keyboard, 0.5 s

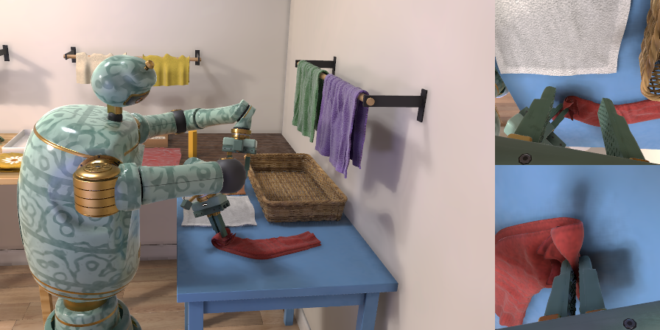R -54 685 1315, 40 89 -21, -79 45 41, 6. L -13 554 1498, -5 94 -34, 99 0 -17, 47. Base. Camera 715, 1 33 94, 100 -4 0

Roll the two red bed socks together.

R> d11 r21 s6 i7 j13 x6
